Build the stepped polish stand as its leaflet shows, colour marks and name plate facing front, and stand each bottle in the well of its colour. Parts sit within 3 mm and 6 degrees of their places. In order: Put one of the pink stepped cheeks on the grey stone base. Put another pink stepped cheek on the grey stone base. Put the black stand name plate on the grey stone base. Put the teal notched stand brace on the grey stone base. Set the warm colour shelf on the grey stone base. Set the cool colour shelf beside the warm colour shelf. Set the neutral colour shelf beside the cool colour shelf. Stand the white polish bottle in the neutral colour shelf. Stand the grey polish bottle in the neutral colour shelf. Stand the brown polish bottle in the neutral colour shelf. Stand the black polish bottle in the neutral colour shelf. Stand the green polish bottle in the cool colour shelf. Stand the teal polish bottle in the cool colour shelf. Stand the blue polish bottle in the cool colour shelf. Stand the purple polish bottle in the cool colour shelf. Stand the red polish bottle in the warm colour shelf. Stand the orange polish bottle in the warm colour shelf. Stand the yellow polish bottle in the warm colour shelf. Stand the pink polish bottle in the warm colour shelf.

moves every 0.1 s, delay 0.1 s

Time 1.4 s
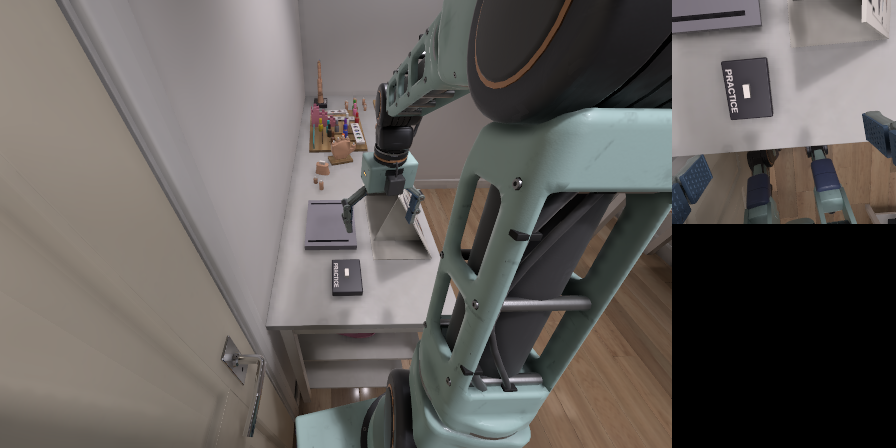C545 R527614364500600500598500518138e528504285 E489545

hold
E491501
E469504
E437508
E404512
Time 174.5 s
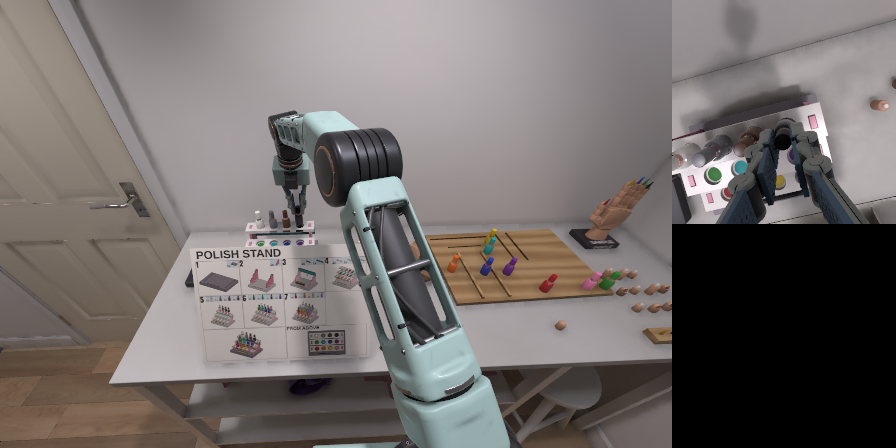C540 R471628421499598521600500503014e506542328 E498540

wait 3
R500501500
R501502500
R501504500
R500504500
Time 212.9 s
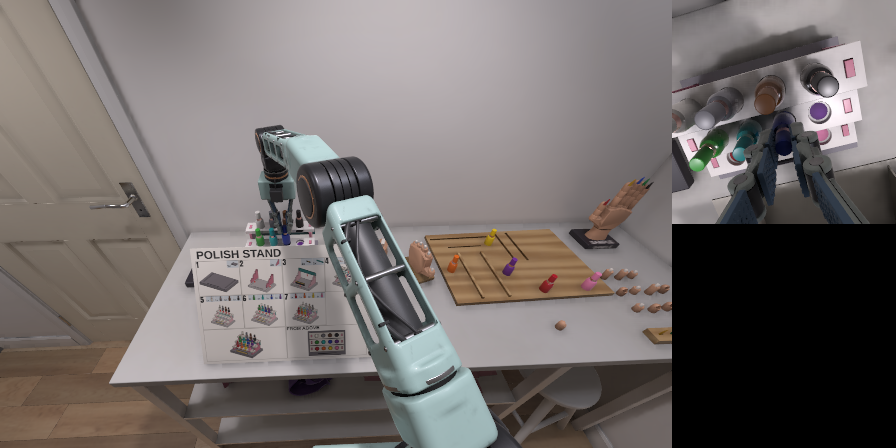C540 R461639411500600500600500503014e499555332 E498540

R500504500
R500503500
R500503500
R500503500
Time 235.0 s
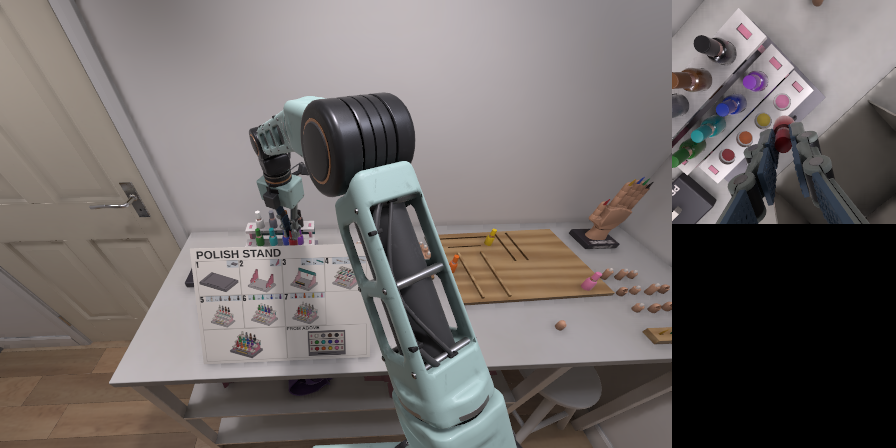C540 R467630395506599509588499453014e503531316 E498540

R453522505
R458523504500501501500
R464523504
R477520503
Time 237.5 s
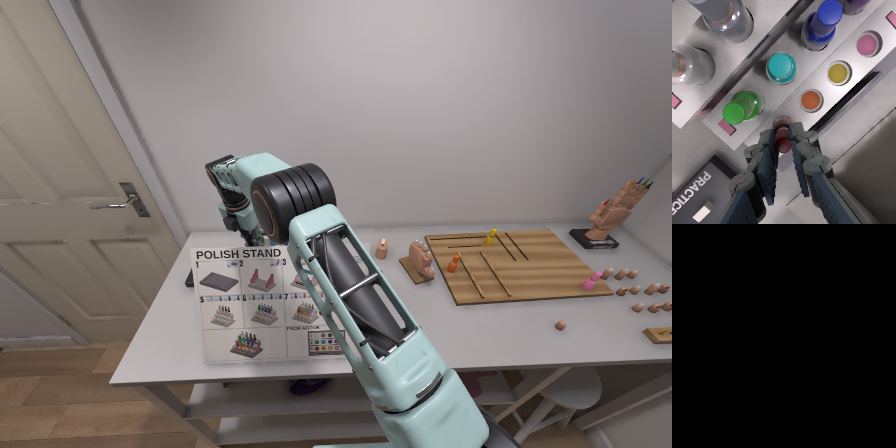C540 R439650398506599509588499452015e485554324 E498540

hold
hold
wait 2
R500490500
R502480500
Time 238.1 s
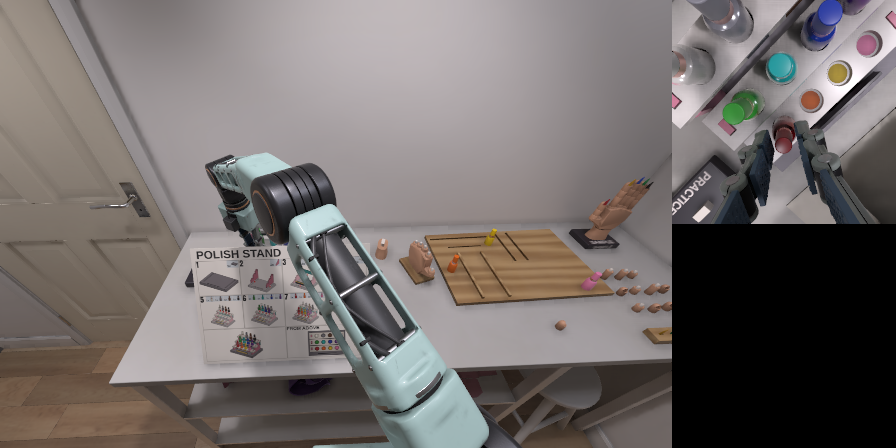C540 R439650398506599509588499452024e485554324 E498540

R510476500
R520479500500499500506
R534485500499497500500
R547489500499496500500
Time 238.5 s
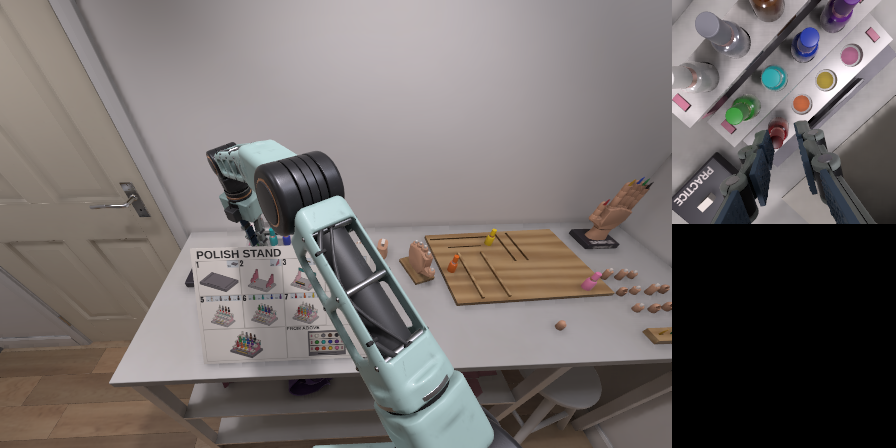C540 R444641398505599509588500453026e489547322 E498540

R554491500499495500500
R554492499499494500500
R553493499499495500500
R554493500498495500500
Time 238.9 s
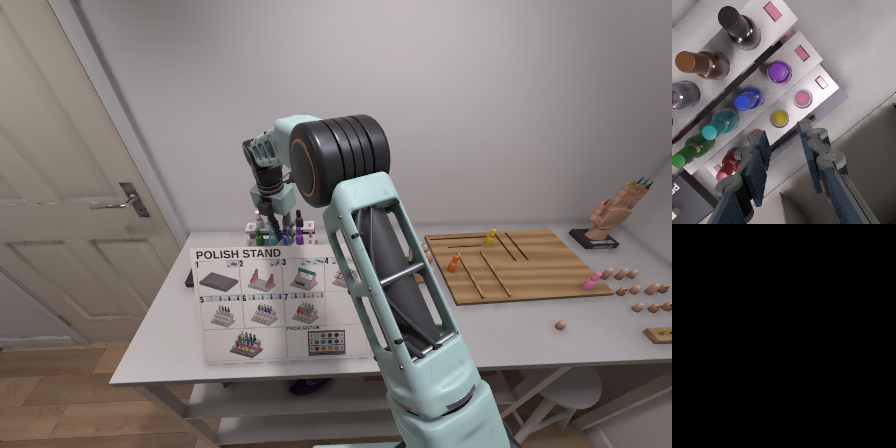C540 R466637398504600508592499460030e502535320 E498540

R554493500498494500500
R554494500499494500500e532486496
R554495500499495500500
R555495500499495500500
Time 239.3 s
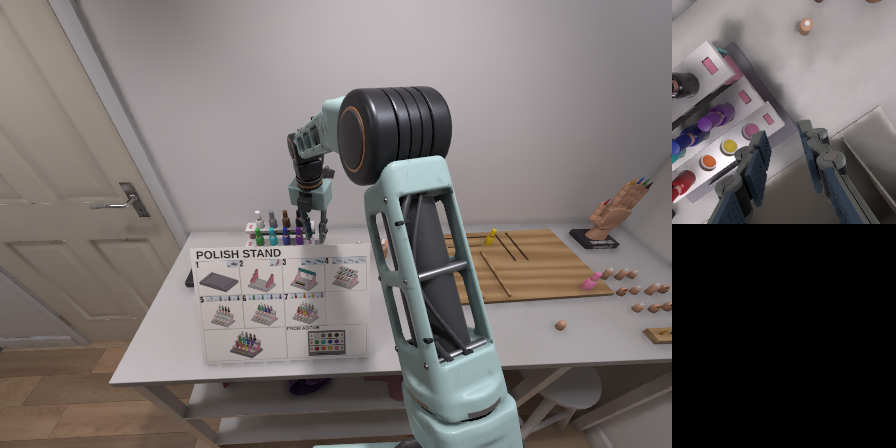C540 R489634397503600507595499468030e515527317 E498540

R554496500499495500500
R555496500498494500500
R555497500498494500500
R554497500499495500500
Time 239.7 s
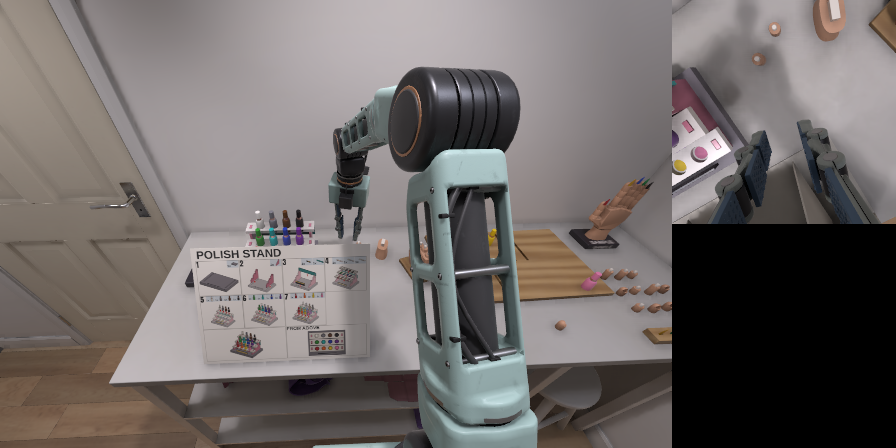C540 R514632397502600505597500475030e527524315 E498540

R554497500499495500500
R555498500499495500500
R555499500499495500500
R554499500499494500500
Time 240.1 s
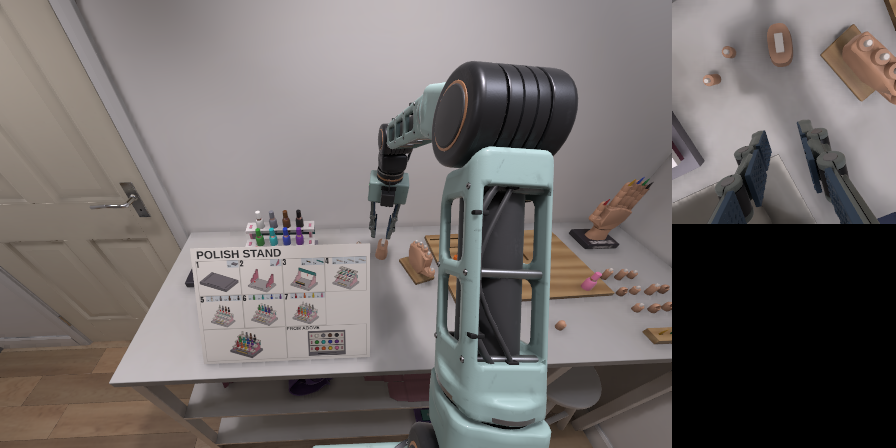C540 R538631396501600504599500483030e538523314 E498540

R555499500499494500500
R555501500499495500500
R555502500499495499500
R555503500499494499500
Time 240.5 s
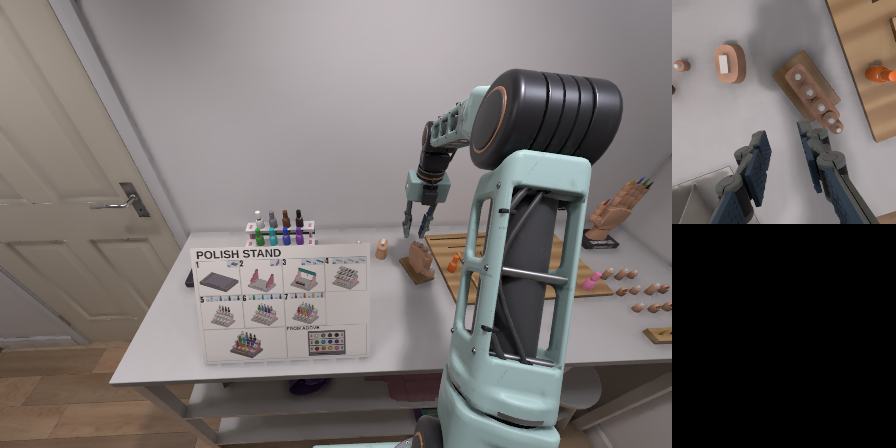C540 R562631396500600502600500492030e548525315 E498540

R554504500499494500500
R553508500499495500500
R548515500499497499500
R540523500500498499500
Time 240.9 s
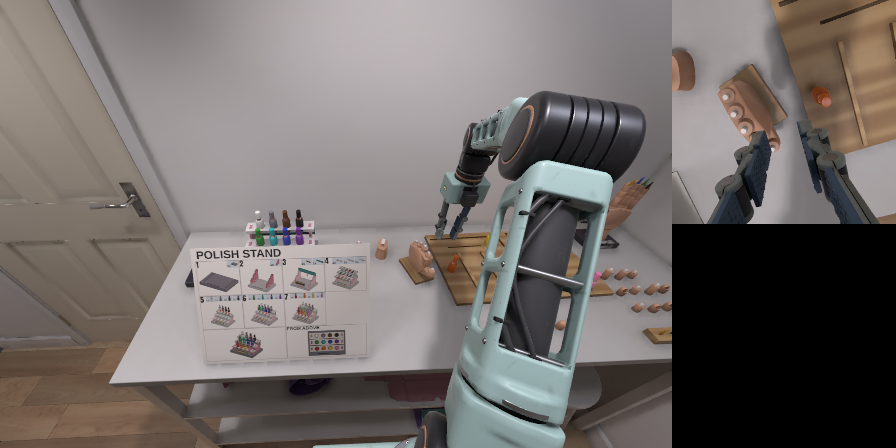C540 R585633395500600500600500501030e559531317 E498540

R525530500
R511534500500499500500
R502530500
R500523500
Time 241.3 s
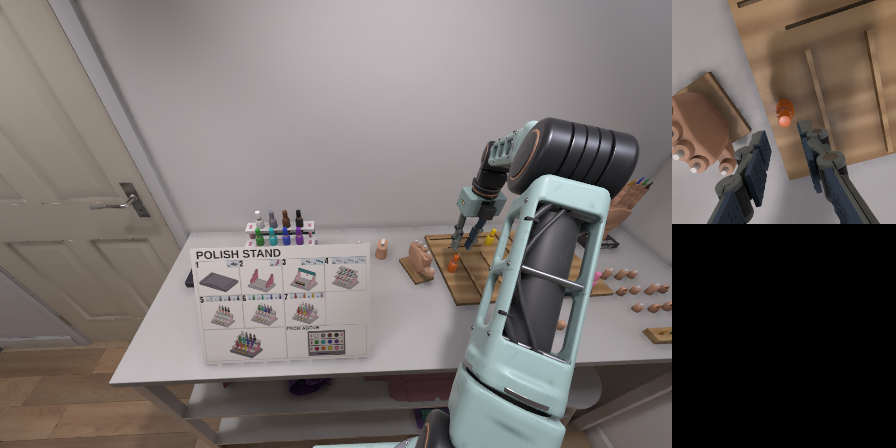C540 R597645395500600500600500503030e566539321 E498540

R499511500
R499504500
hold
hold
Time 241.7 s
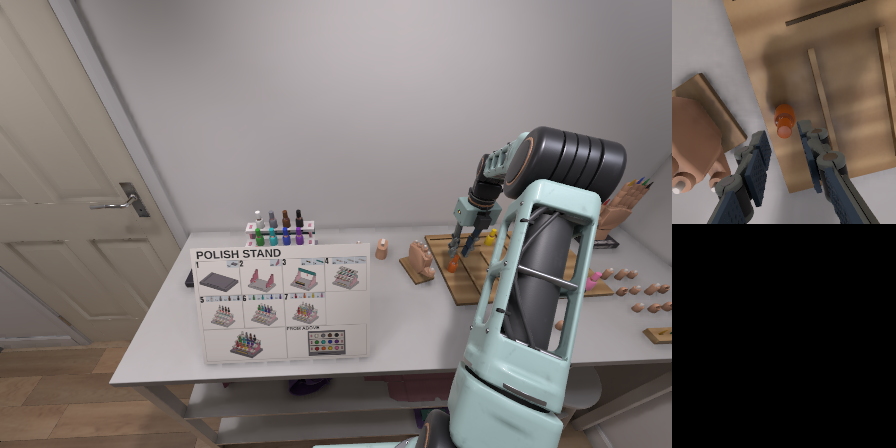C540 R597651395500600500600500503030e567542323 E498540

R501508501
R501516501
R501519501
R500516500501500500479
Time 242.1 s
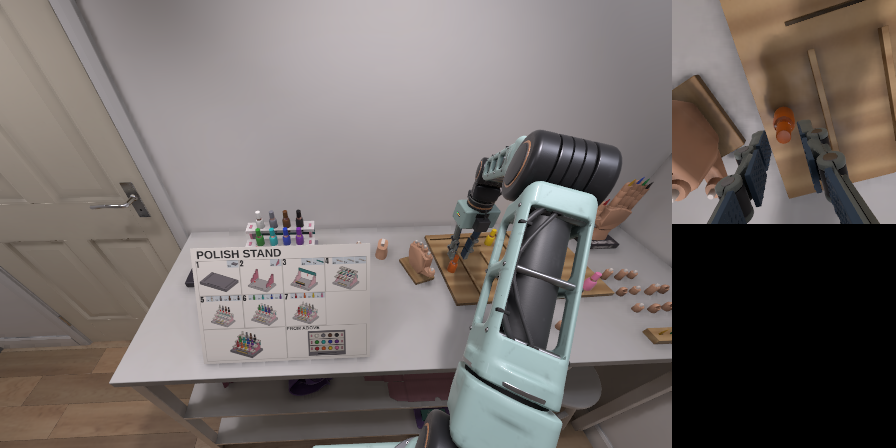C540 R598655395500600500600500503030e567543324 E498540

R500510500
R500504500
hold
hold
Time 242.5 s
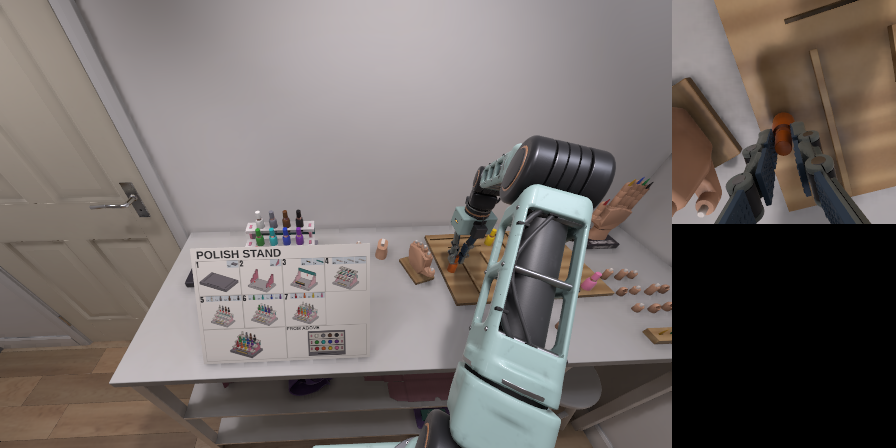C540 R598659395500600500600500503015e568545325 E498540

hold
R500500500500500500494
hold
hold
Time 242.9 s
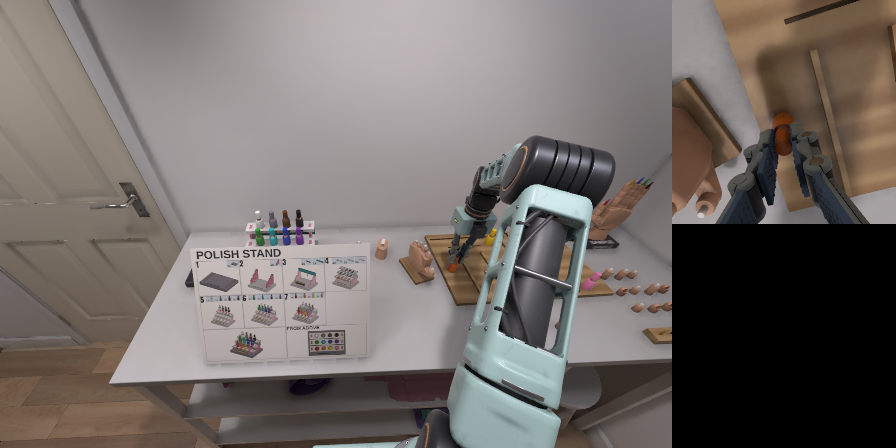C540 R598659395500600500600500503015e568545325 E498540

R500490500
R500477500
R500462500
R499453500
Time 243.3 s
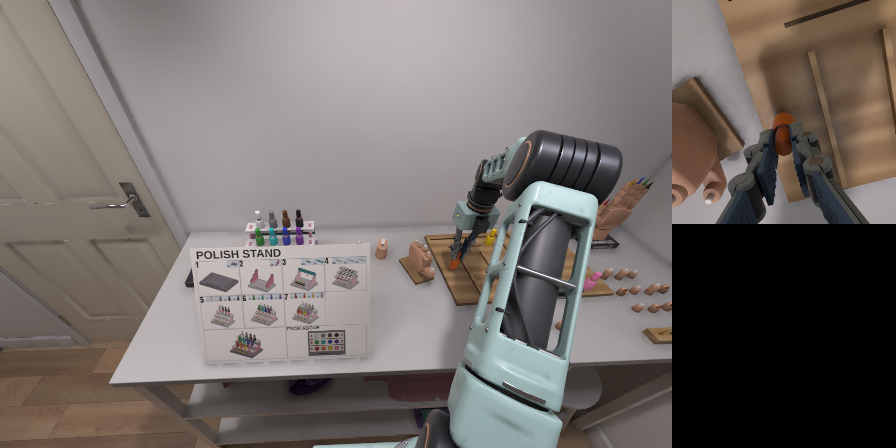C540 R598653395500600501600500503014e567543323 E498540

R496447500
R491447499499500500500
R480451500
R470457500
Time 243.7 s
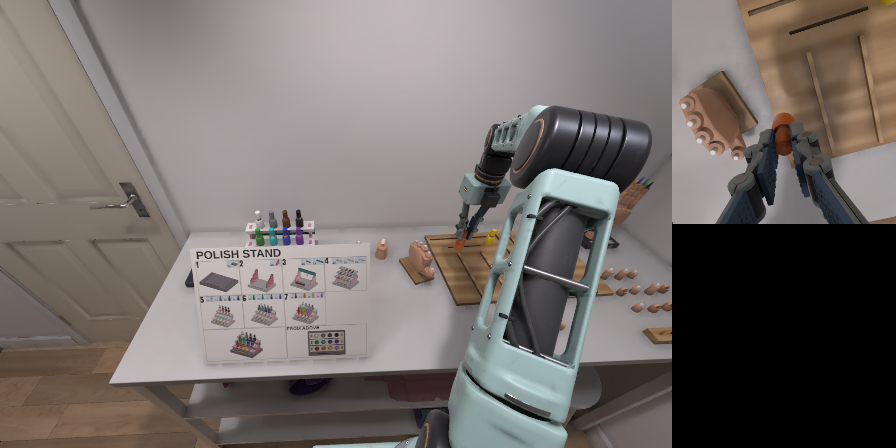C540 R595630395500600501600500503014e563534318 E498540

R460468500
R452477501e481485491
R447486501
R445492501
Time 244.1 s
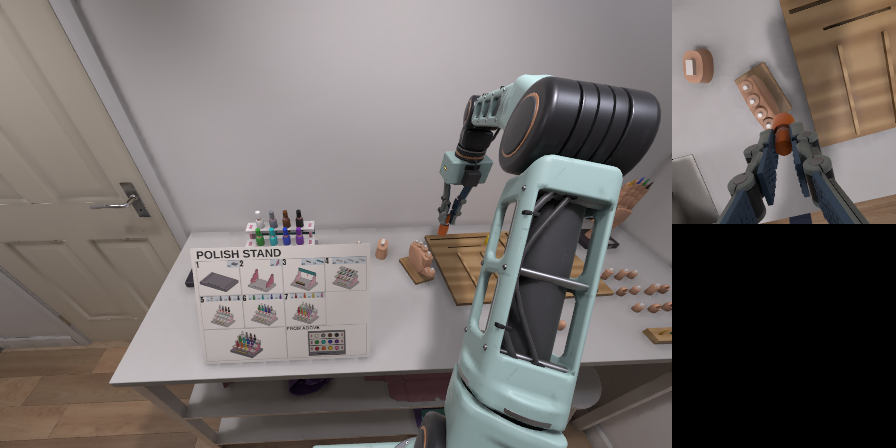C540 R576617396500600500600500503014e555526314 E498540

R445496500
R444498500
R445499500
R445501500
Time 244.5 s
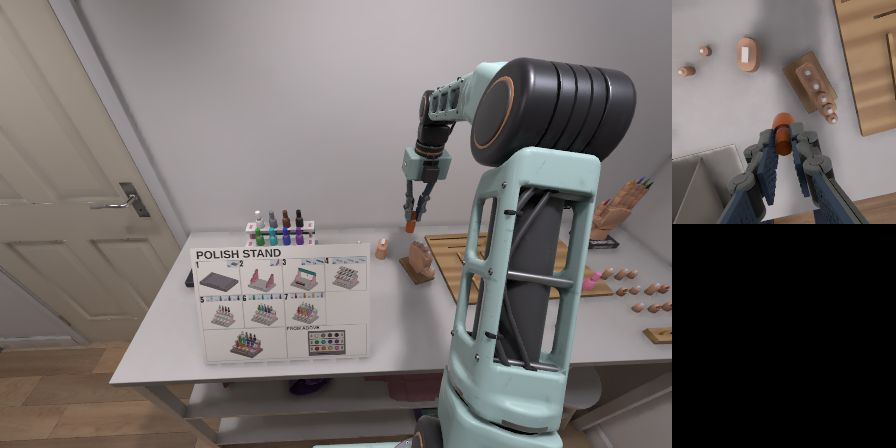C540 R552615396500600500600500503014e545522312 E498540

R446502501500500500500
R446503501
R445504501
R445505500
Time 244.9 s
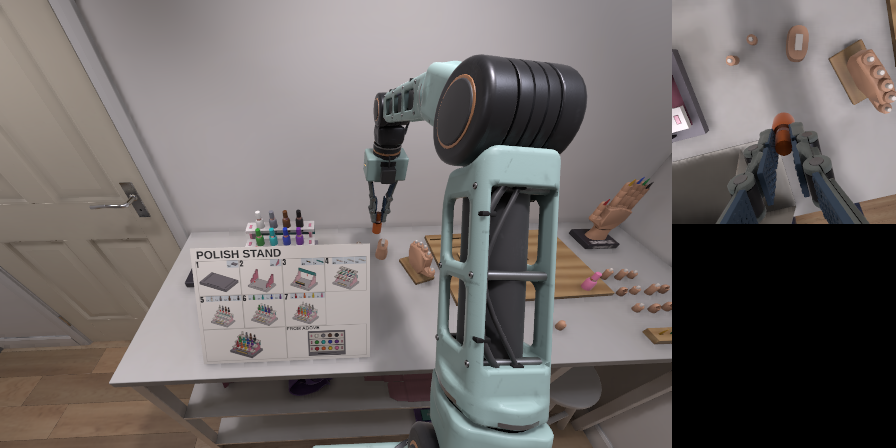C540 R528616397501600500600499503014e536522312 E498540

R445507500
R446510500
R446512501
R447514501
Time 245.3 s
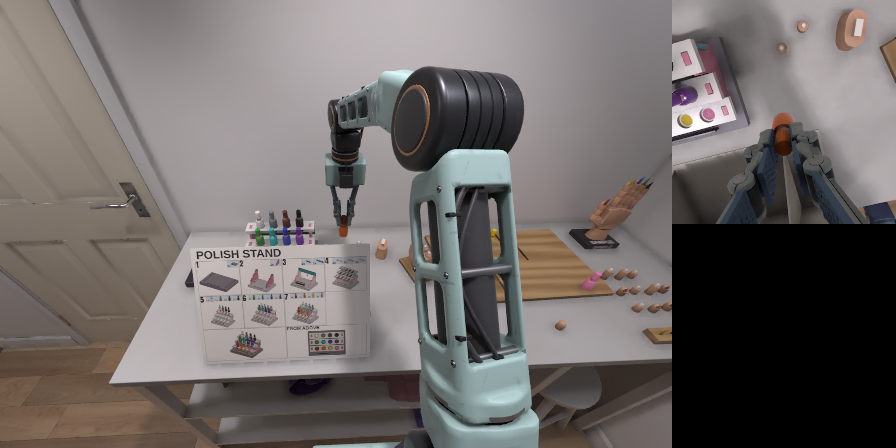C540 R504620398501600500600499503014e527524316 E498540

R448517501
R449519500
R450521500500500501500
R450523500
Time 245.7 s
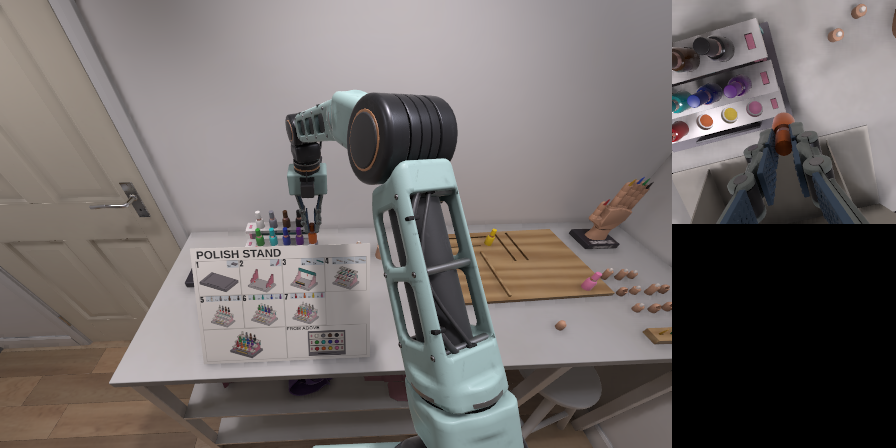C540 R481628398501600500600499503014e516531321 E498540

R450524501
R451524501
R455524500
R462522500
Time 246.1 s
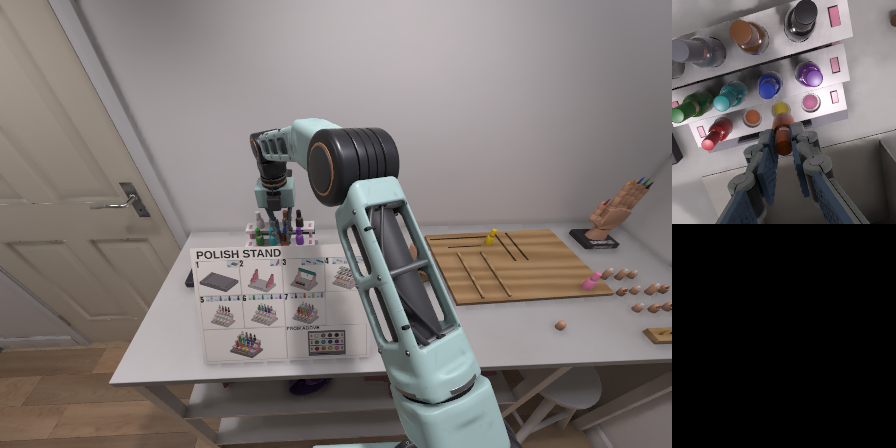C540 R460638399501600500600499503014e504541326 E498540

R476518501
R489514501
R497508500
hold
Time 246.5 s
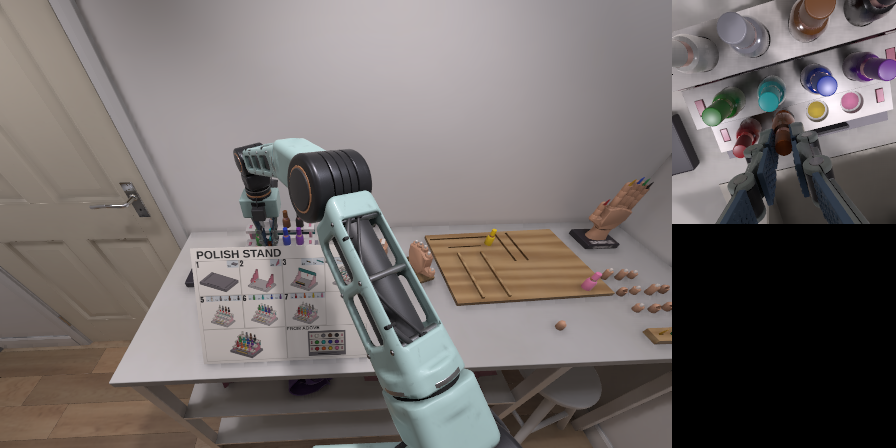C540 R451646399500600500600500503014e497550329 E498540

hold
hold
hold
R500502500
R500504500
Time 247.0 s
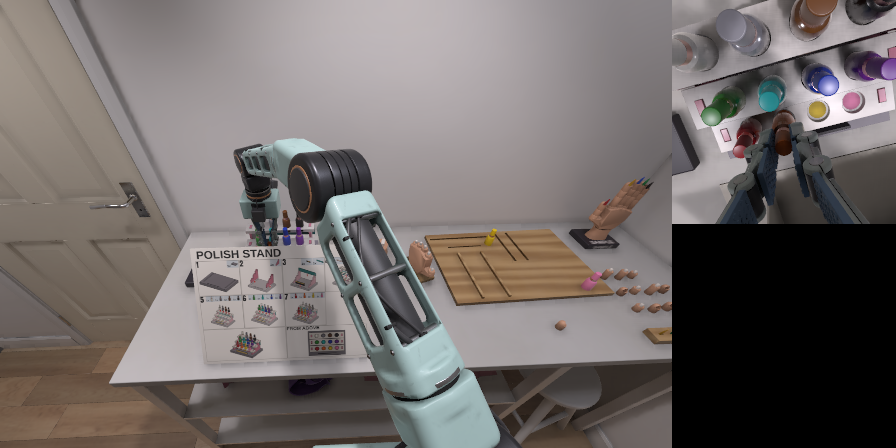C540 R451646399500600500600500503014e497550329 E498540

R500504500
R500504500
R500504499
R501505499
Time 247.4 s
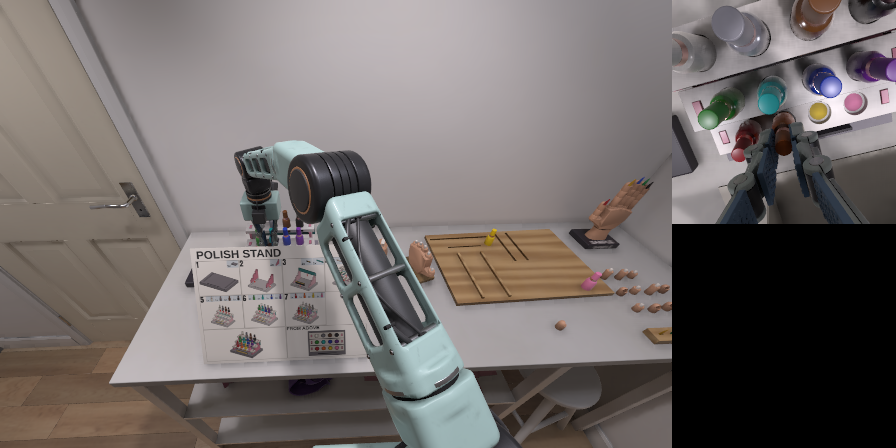C540 R451648399500600500600500503014e497550329 E498540

R501504500
R500503500
R500503500
R500503500
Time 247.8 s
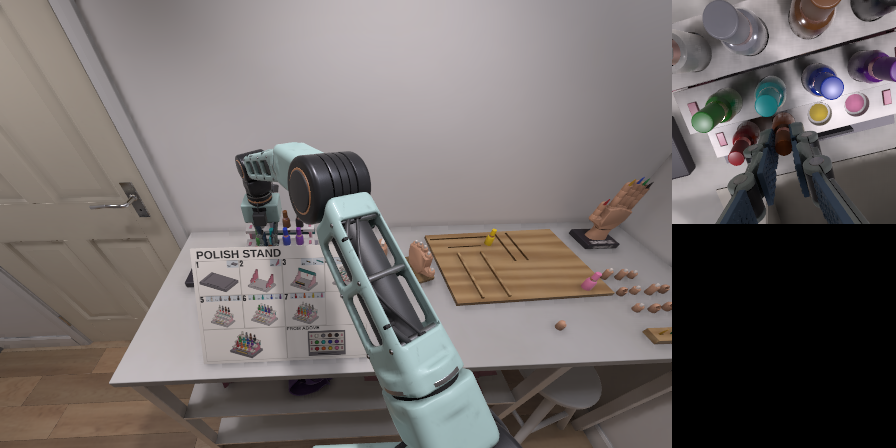C540 R451649399500600500600500503014e497551329 E498540

hold
hold
hold
R500500500500500500510
hold
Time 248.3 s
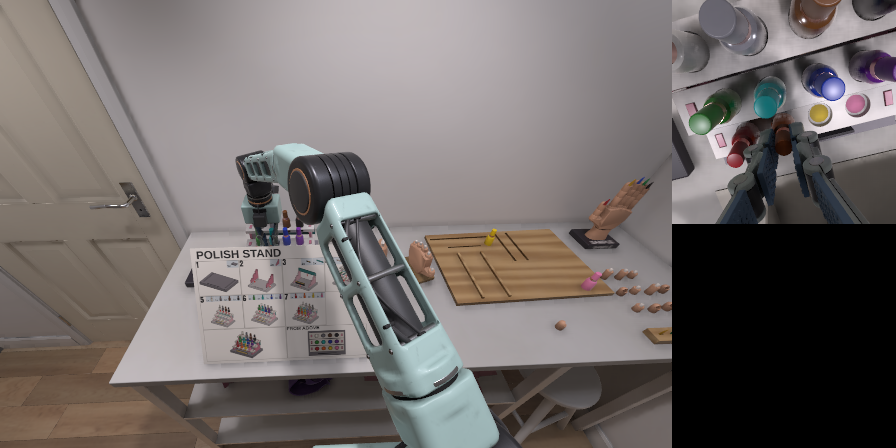C540 R451650399500600500600500503014e497551329 E498540

hold
hold
hold
hold
R500490500
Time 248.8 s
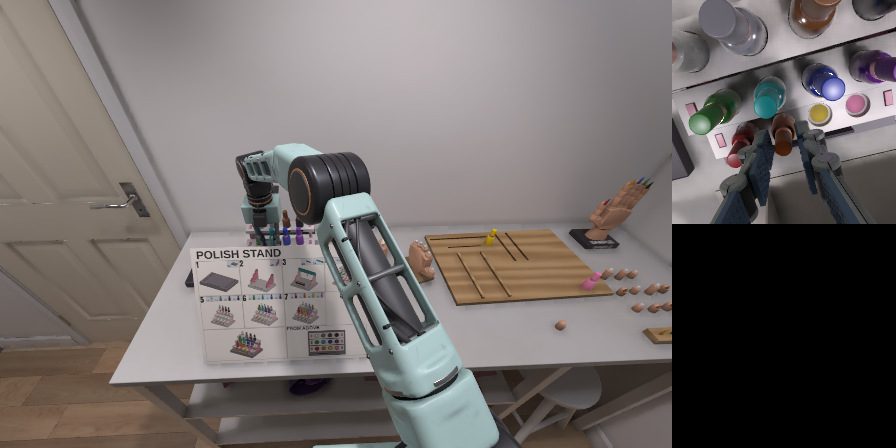C540 R451650399500600500600500503025e497551329 E498540

R501480500
R508476501e509489497
R518479503501501500506e515485497
R534483505501502500500
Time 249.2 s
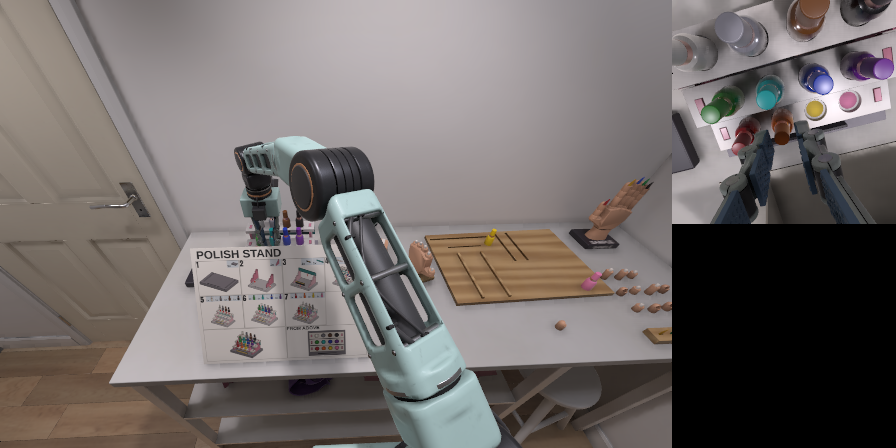C540 R452643399500600501600500503025e499548328 E498540

R546486507502503500500
R551489508503504500500
R552490508503504500500
R553491508503504499500
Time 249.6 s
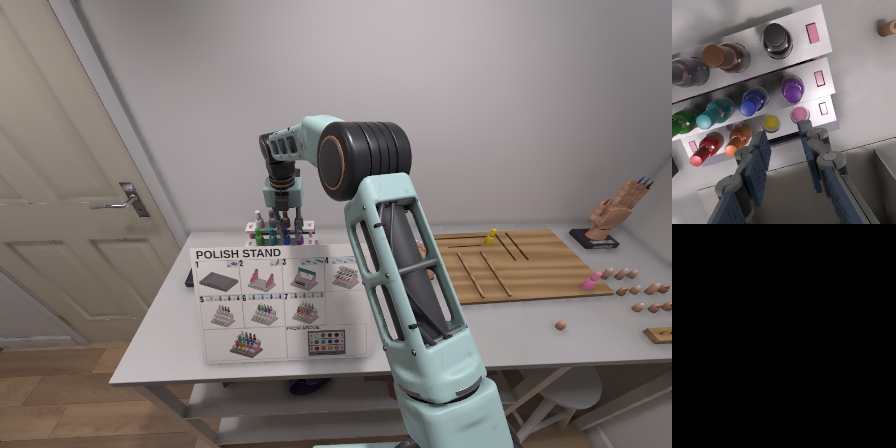C540 R470637401500600504600500499031e509538325 E498540

R553492508503504499500
R552493508503505499500
R552494508504505500500
R553495508504504500500
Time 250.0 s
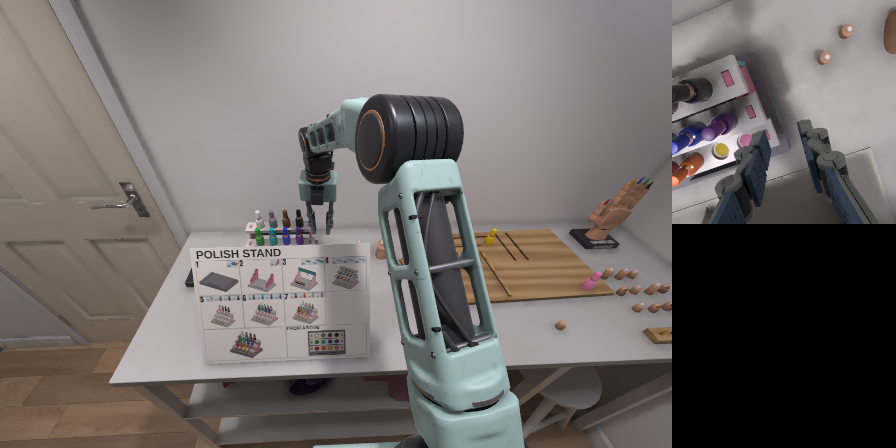C540 R493633405501600509600500492031e520531321 E498540

R553496508503504499500
R553497508503505499500
R552498508503505499500
R553498508504505499500
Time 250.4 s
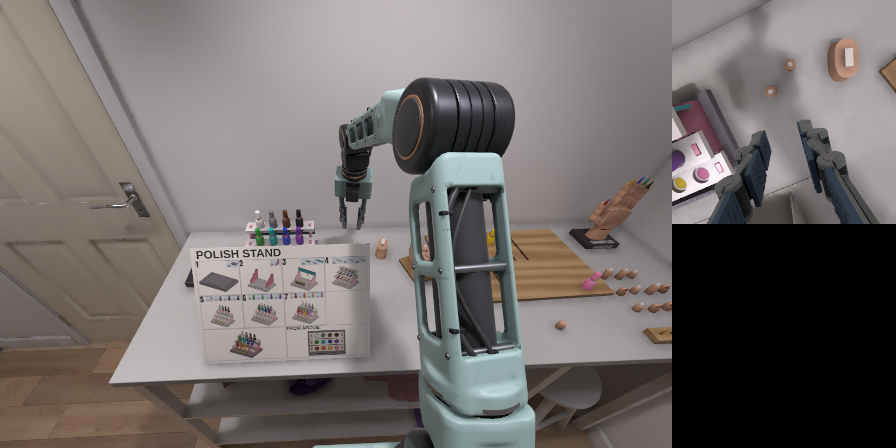C540 R517631408502599514599500485031e529527318 E498540

R553499509504504499500
R554499509503504499500
R554499508503505499500
R554501508504505499500
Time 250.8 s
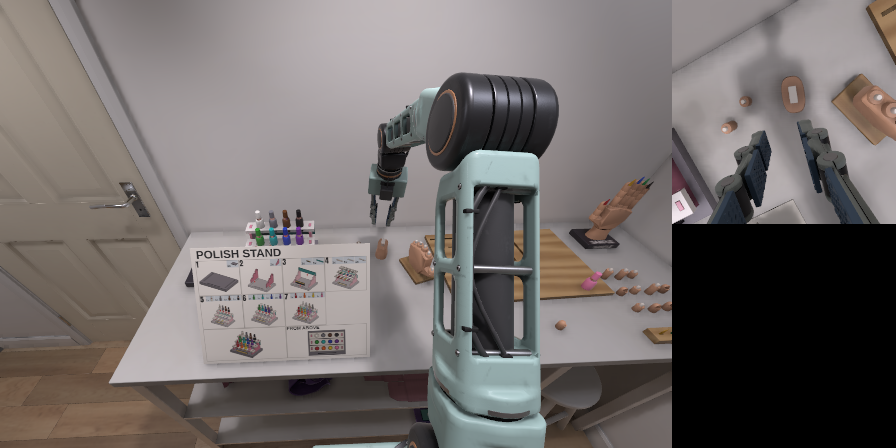C540 R540631411504598519598500479031e537526317 E498540

R554502508504505499500
R553503508504504499500
R553503509504504498500
R553504508503505498500
